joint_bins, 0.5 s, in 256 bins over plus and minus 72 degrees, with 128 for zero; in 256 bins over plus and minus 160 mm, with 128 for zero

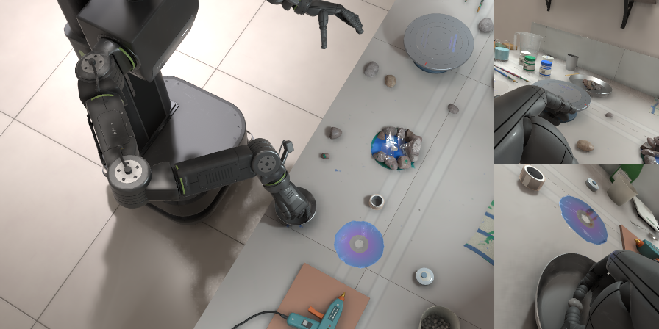R joints 96 45 -99 95 -120 71 -108, 612 -219 5, -3 1 -100, 96 -27 -3, 3, tips 15 28 90, 16 50 91, 5 37 54, -8 35 48, -18 34 44. L joints 119 64 -116 140 29 -77 158, 515 198 138, 70 -47 -55, -60 -79 -10, 81, tips 13 10 103, 18 -89 104, 3 -89 105, -11 -90 102, -24 -88 86. Torso joints 511. Camera 891 -742 1494, -27 35 -90, 86 51 -6

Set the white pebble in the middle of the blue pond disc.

129 128 129 128 129 130 129 0 128 128 128 128 128 128 128 128 128 128 128 128 128 128 128 128 128 128 128 128 128 128 255 128 128 128 128 128 128 128 128 128 128 128 128 128 128 128 128
